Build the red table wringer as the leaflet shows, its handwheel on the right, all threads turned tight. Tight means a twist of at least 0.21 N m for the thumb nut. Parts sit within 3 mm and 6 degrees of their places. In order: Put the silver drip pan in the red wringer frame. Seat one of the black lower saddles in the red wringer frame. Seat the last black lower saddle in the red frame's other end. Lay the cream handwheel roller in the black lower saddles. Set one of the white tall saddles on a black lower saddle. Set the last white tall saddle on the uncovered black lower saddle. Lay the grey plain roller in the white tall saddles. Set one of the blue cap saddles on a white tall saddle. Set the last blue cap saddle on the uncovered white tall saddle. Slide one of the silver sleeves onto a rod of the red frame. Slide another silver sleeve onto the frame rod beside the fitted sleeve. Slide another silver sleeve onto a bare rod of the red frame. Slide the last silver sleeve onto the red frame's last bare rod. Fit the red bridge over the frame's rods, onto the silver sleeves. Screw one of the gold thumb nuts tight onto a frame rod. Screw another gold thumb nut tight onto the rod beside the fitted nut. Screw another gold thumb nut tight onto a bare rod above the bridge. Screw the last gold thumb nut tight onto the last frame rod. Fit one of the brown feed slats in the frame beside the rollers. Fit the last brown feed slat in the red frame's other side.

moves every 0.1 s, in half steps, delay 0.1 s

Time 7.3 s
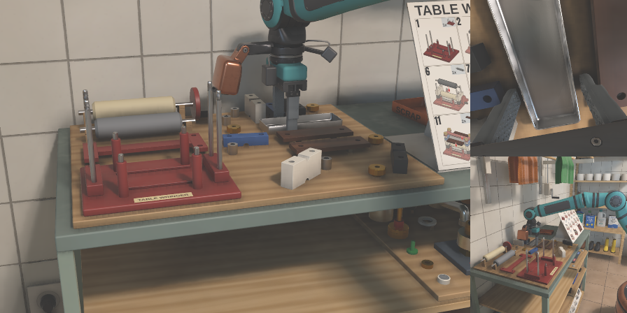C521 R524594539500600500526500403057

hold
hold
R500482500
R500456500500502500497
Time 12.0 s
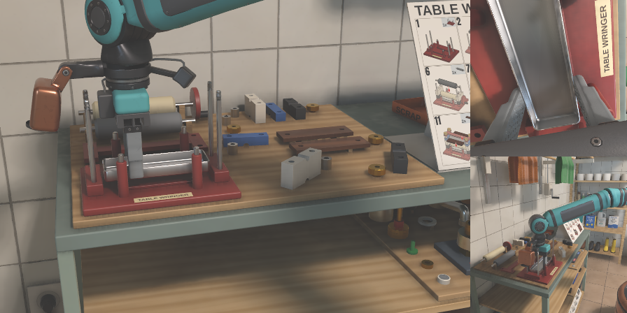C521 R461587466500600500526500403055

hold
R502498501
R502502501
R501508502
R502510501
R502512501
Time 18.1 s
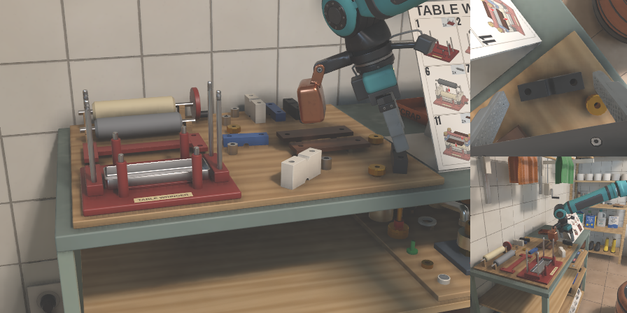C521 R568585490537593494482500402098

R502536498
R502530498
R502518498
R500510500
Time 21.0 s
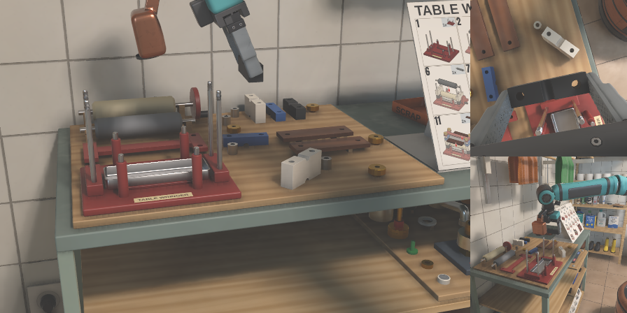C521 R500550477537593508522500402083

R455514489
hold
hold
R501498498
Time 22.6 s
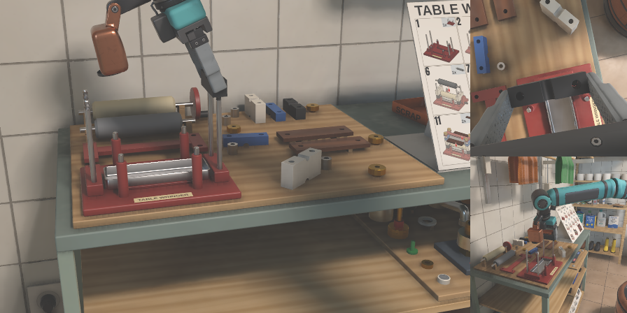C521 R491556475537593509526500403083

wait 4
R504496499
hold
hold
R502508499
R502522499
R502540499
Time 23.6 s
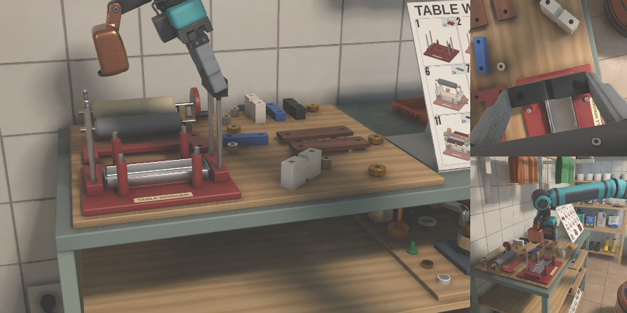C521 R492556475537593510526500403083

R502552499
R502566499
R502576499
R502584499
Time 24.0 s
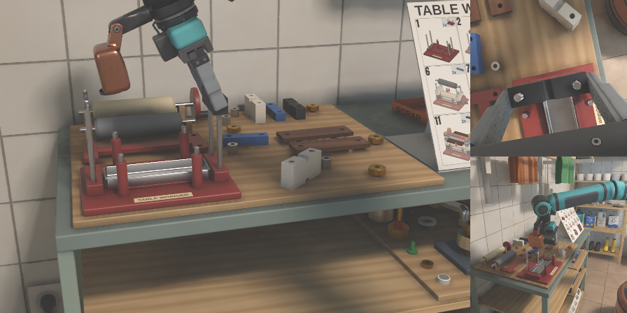C521 R492565475537593509526500403083

R502584499
R502578499
R502568499
R502548499
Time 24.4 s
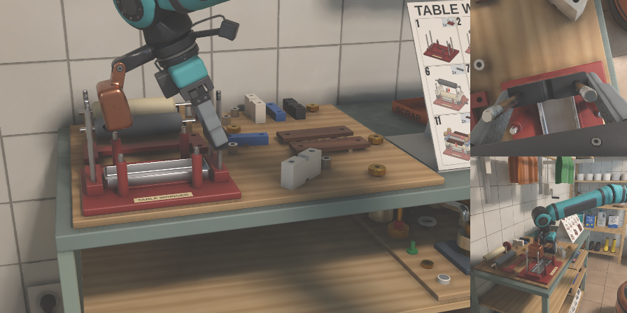C521 R491581475537593510526500403083

R502530499
hold
hold
hold
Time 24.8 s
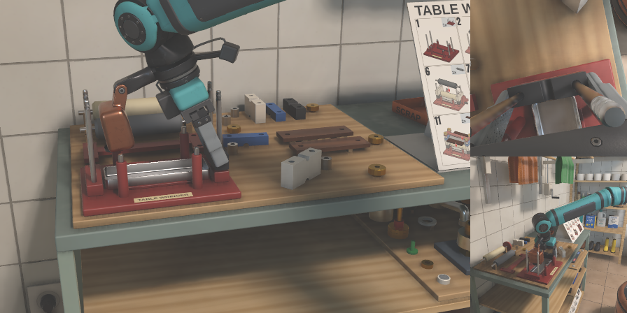C521 R492585475537593510526500403083

hold
R502498499500500500510
R502498499500500500507
R502492499
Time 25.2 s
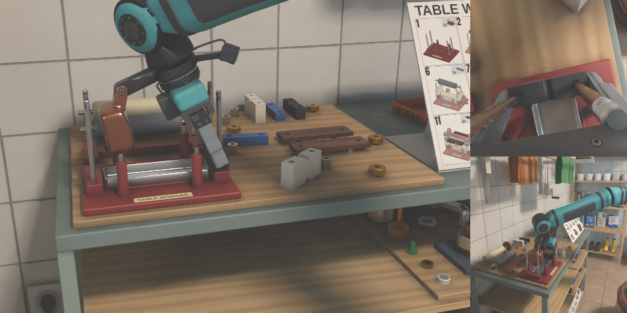C521 R492585475537593510526500403092

R502470499
R502440501
R502402501
R502372501
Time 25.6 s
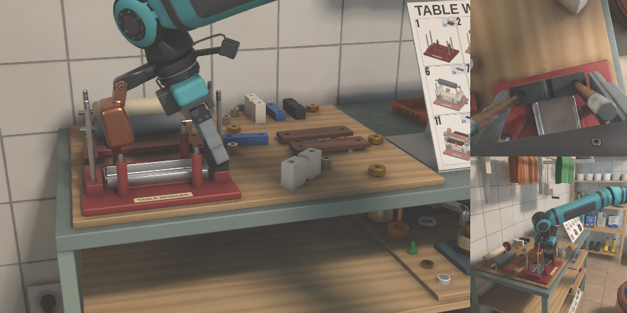C521 R492580475537593509526500403090

R502354499
R504352501
R512372524
R526406550
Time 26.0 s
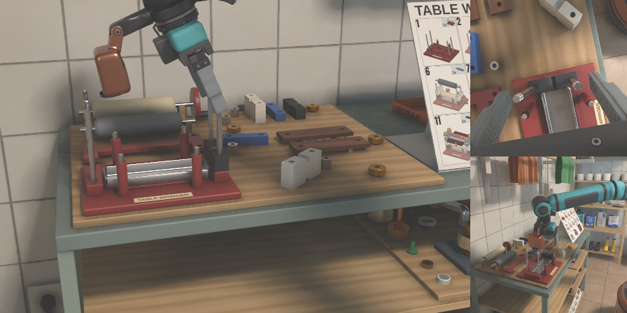C521 R492558475536593510526500403090

R539460585
R548508606500500500508
R555540620
R557554625
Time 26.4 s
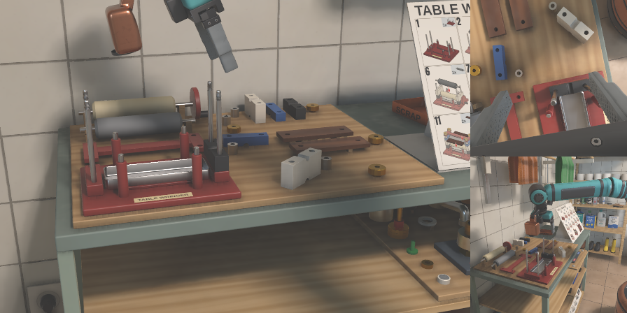C521 R497551488536593509526500403098

R558556630
R560552630
R560546632
R560540632
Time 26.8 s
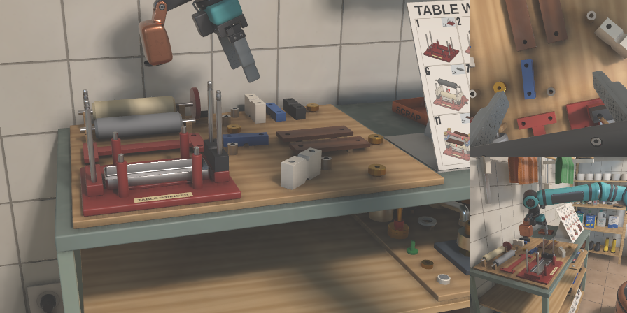C521 R506561509536593509526499403098

R561534634
R561532636
R563528637
R562526639
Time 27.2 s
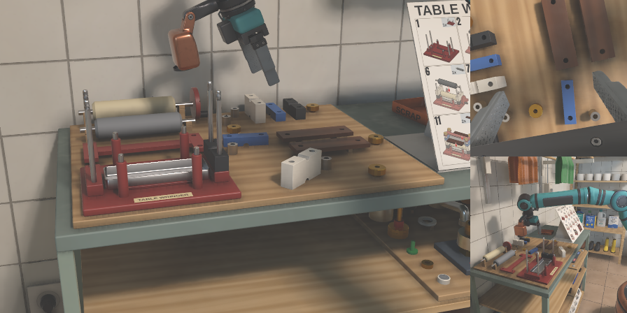C521 R515567531536593509526499403098

R563524637
R563526637
R559538628
R552550613
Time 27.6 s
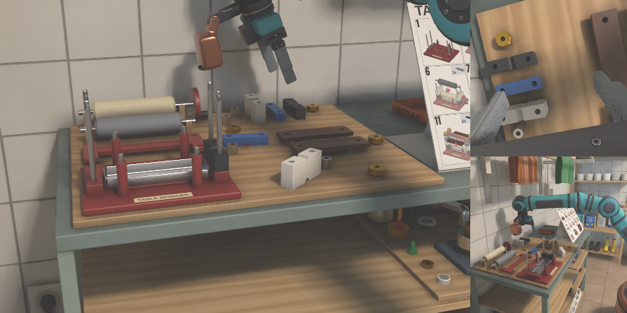C521 R525571553536593509526499403098

R537562578
R520562541
R508546515
hold
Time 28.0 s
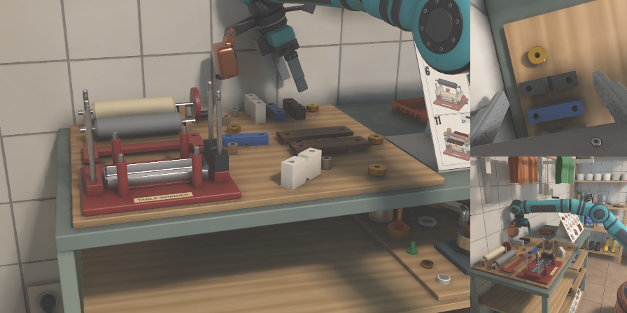C521 R530581566536593509526499403098

hold
hold
hold
hold
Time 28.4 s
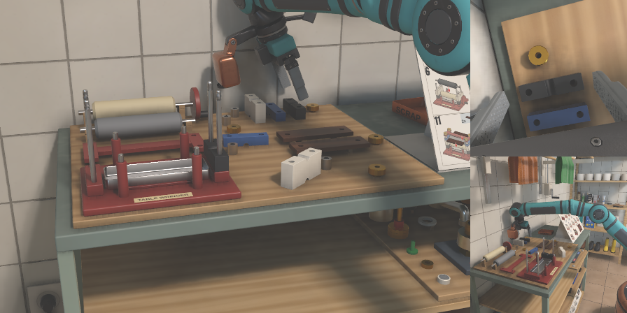C521 R530583566536593509526500403098

hold
hold
R501496498
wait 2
R501508496
R499520496
R499532496
R501538498
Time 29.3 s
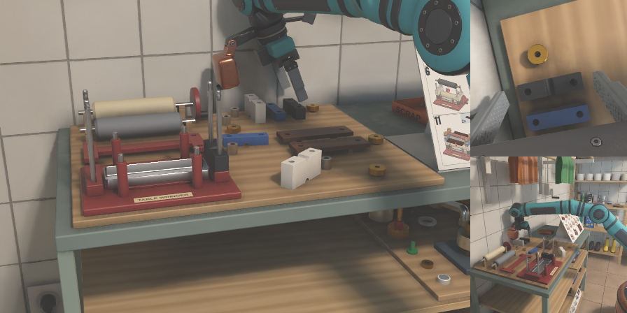C521 R530585566536593510526500403098

R502536499
R502530499
R502518499
R501510498
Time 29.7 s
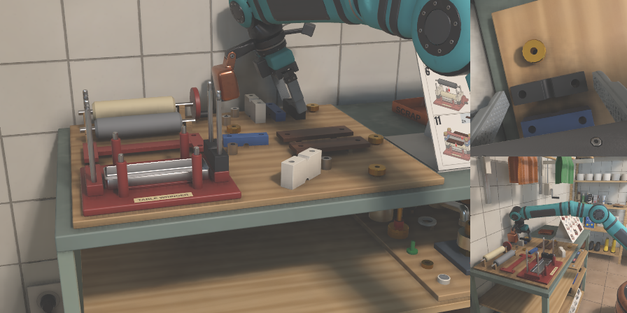C521 R530591566536593509526500403098

hold
hold
R502498499500500500481
hold
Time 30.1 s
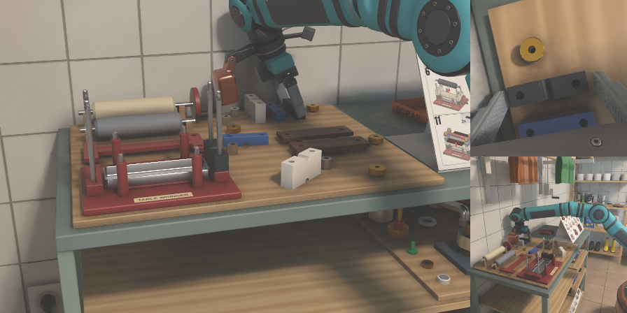C521 R530592566536593509526500403098

hold
hold
R501484498
R501458498499500502495
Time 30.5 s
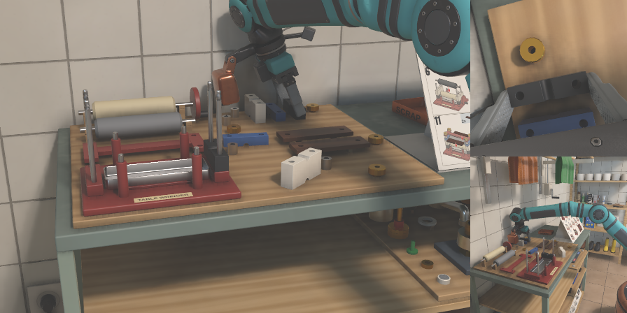C521 R530592566536593509526500403083

R496432491499506502500
R489414478502516501500
R479420463500528500500
R467436451500538498500
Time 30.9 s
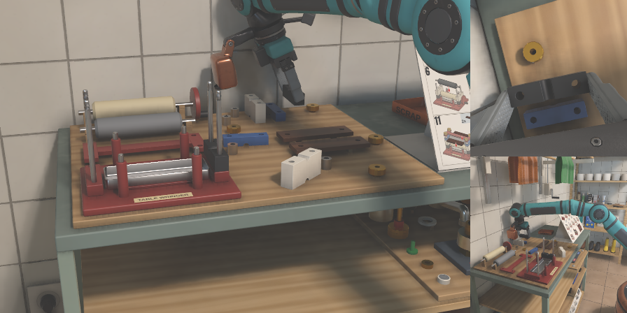C521 R528581563536593507519500402083

R460454443500546500500
R458466438500550500500
R457472435500552500500
R458474434500552500500
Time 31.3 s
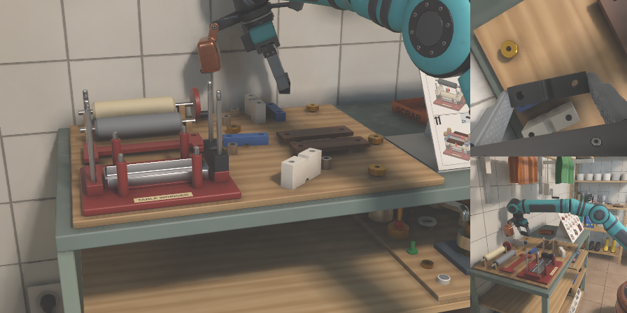C521 R522575554537593498493500400083

R457476435498550500500
R456478436498550500500
R455480436498550500500
R454480436500552500500
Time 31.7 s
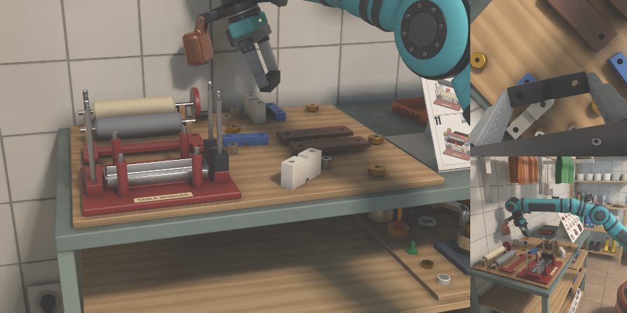C521 R514572544535593487465500406083

R455480436500552500500
R456480437500552500500
R455480436500550500500
R454480437500550500500
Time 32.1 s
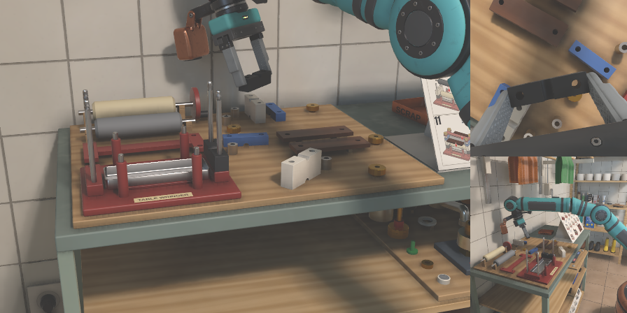C521 R507569534530593478440501420083

R455480437498550501500
R455482439498552501500
R455482438499552501500
R453482438500552500500
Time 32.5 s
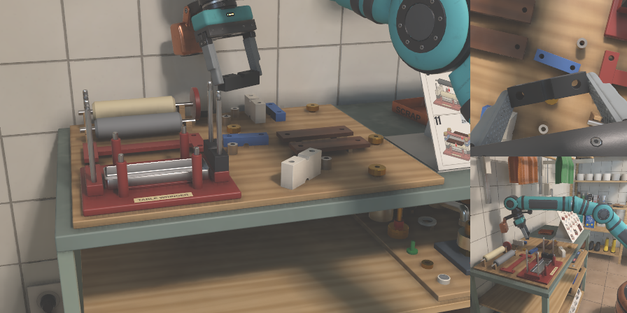C521 R499567524523593470420500441083

R452480437500550500500
R451482438500550500500
R454482439499550502500
R455480440499552502500
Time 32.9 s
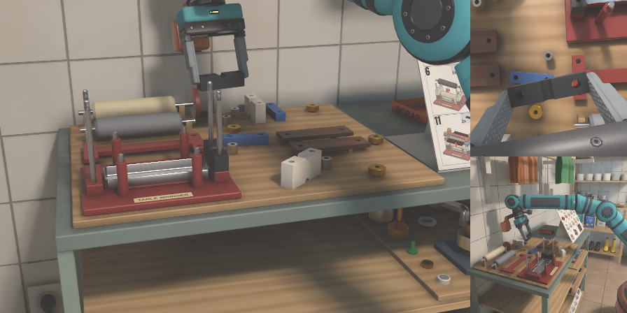C521 R490564513512593465405501469083

R455480438499552502500
R453480441499552502500
R452480439500550500500
R451480441500550500500
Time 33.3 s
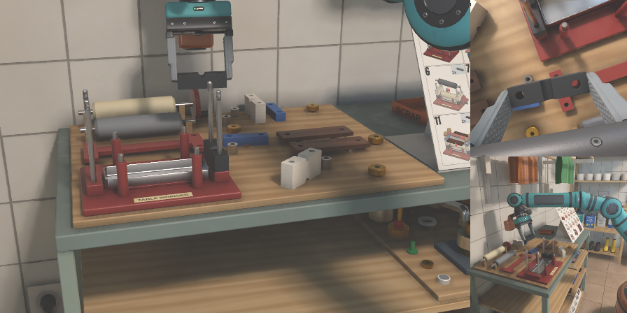C521 R483562504503593463400500494083

R454480441500550500500
R454478442500552502500
R453478441500552502500
R453478442500552502500
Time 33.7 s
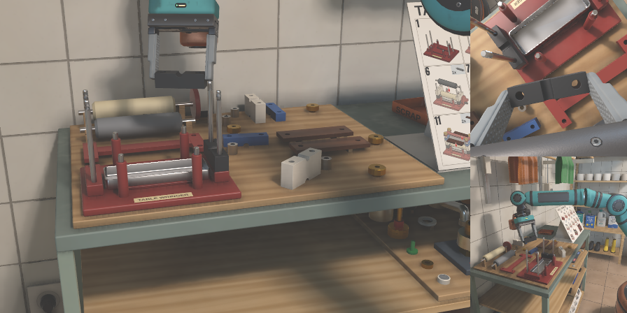C521 R475559495492593463403500522083

R452478443500550500500
R453478443500550500500
R452478443500550500500
R454478444501552502500
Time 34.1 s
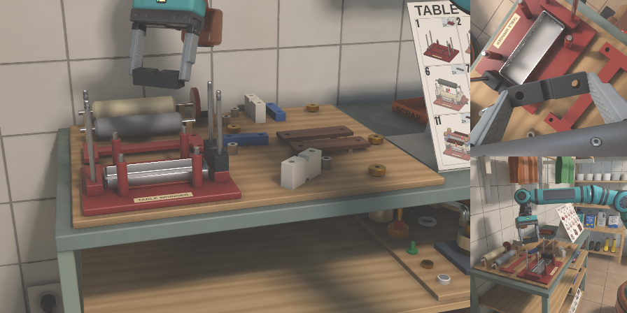C521 R467556486482593467413501549083

R454478443501552502500
R453478443501552502500
R454478444501550502500
R455478444500550500500
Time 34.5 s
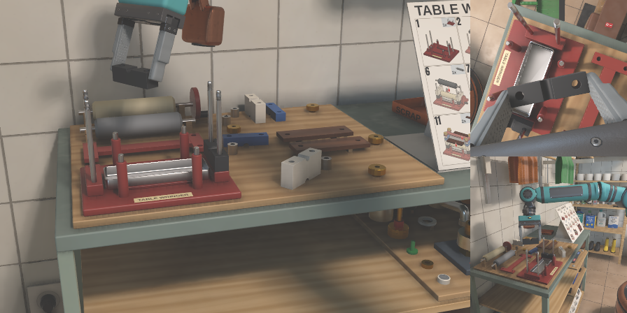C521 R459553477474593474431500572083

R455478446500550500500
R455480444500550500500
R456480445500550500500
R457484445500550500500
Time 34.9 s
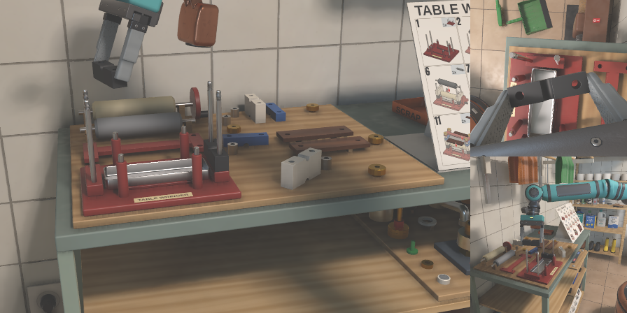C521 R451551469468593483453500588083

R463492454499544502500
R474506465501532503500
R484516479501520503500
hold
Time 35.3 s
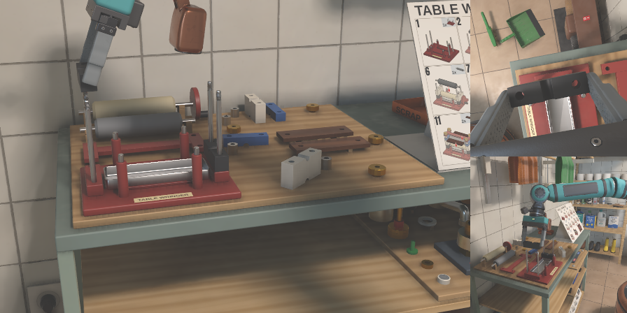C521 R446551462464593490473500596083

R499504496500504500500
R503498497
hold
hold
hold
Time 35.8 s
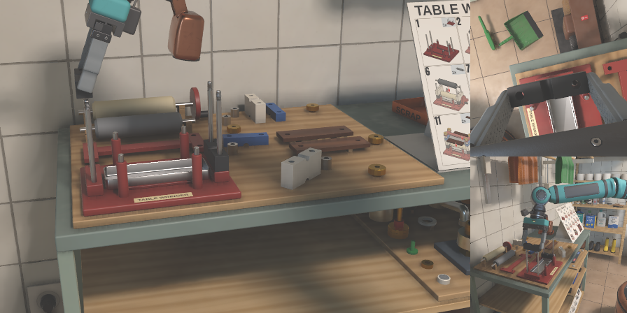C521 R445552462464593490474500597083

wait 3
R504498499
R504502499499498502500
R504506499
R504508499
R502510499
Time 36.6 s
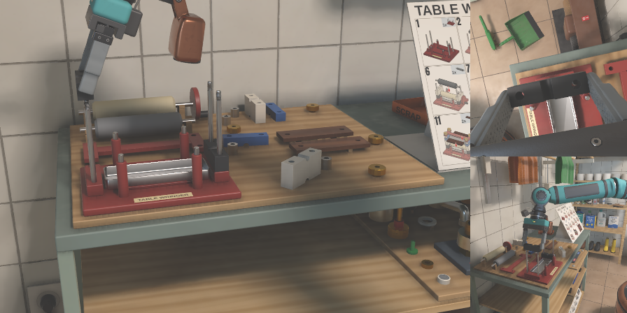C521 R446553462464593490473500596083

R502510499
R502510499
hold
hold
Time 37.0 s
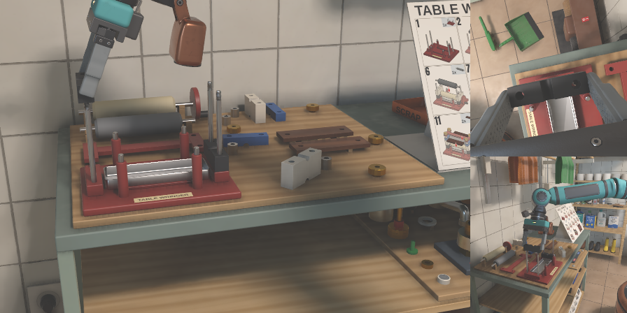C521 R446554462463592490473500596083

hold
R502522499
R502536499
R502556499
R501574498
R499592498
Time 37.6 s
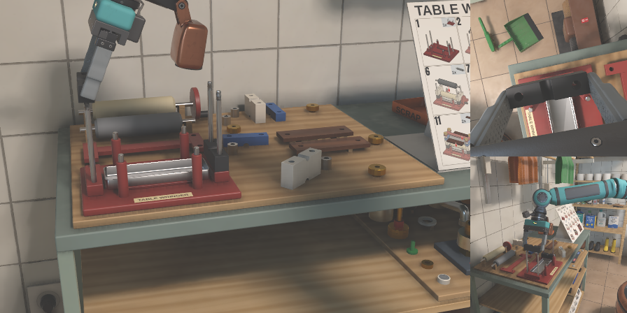C521 R446556462462592490473499596084

R497606497
R502600494497500497504
R504592495
R504580495
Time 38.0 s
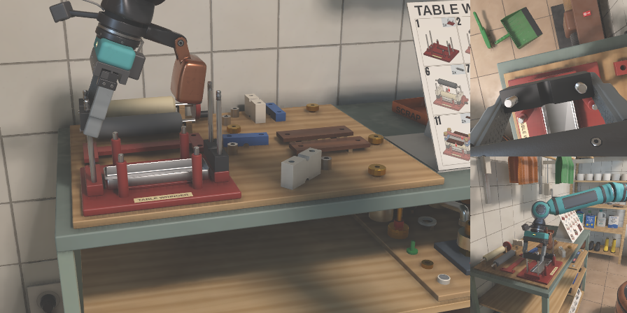C521 R446572462464593490474500596084

R504574495
R504554495
R504536495
hold
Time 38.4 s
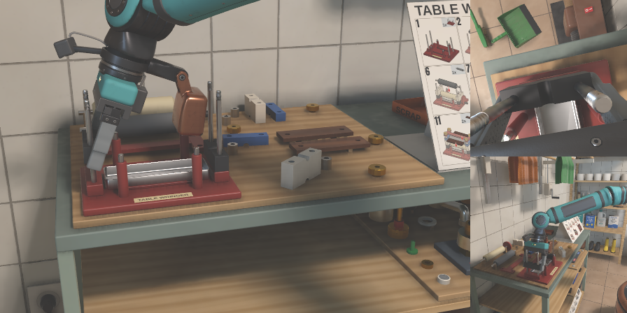C521 R446582462464593490474500596083

hold
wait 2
R502510494
R502512494
R502516494
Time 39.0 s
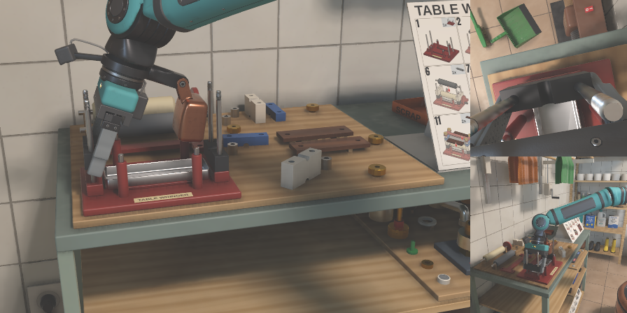C521 R446583462464593490474500596084

R504516495
R504510495
R504508495
R504510495
R504514495
